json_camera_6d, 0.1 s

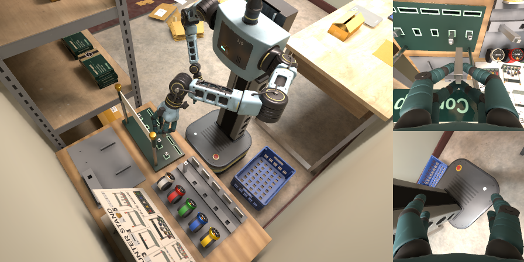R 49 -213 1690, 26 86 43, -92 10 37, 112, tips 19 -66 131, 19 66 131, -19 66 131, -19 -66 131. L -142 -4 971, -41 68 61, 61 70 -37, 7, tips 19 12 130, 19 -12 130, -19 -4 128, -19 6 128. Base. Camera 1880, 9 -52 -85
{"right": {"position": [0.049, -0.213, 1.690], "rotation": [-0.277, 0.493, -0.825, -0.924, 0.099, 0.370], "gripper": 0.112, "thumb": [0.019, -0.066, 0.131], "index": [0.019, 0.066, 0.131], "middle": [-0.019, 0.066, 0.131], "ring": [-0.019, -0.066, 0.131]}, "left": {"position": [-0.142, -0.004, 0.971], "rotation": [0.679, -0.218, 0.701, 0.611, 0.698, -0.374], "gripper": 0.007, "thumb": [0.019, 0.012, 0.130], "index": [0.019, -0.012, 0.130], "middle": [-0.019, -0.004, 0.128], "ring": [-0.019, 0.006, 0.128]}, "base": [0.000, 0.000, 0.000]}

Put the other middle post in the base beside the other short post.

{"right": {"position": [0.049, -0.213, 1.690], "rotation": [-0.276, 0.492, -0.825, -0.925, 0.098, 0.368], "gripper": 0.112, "thumb": [0.019, -0.066, 0.131], "index": [0.019, 0.066, 0.131], "middle": [-0.019, 0.066, 0.131], "ring": [-0.019, -0.066, 0.131]}, "left": {"position": [-0.200, -0.044, 1.027], "rotation": [0.686, -0.203, 0.699, 0.594, 0.710, -0.378], "gripper": 0.000, "thumb": [0.019, -0.007, 0.121], "index": [0.019, 0.018, 0.111], "middle": [-0.019, 0.020, 0.112], "ring": [-0.019, -0.017, 0.114]}, "base": [0.000, 0.000, 0.000]}
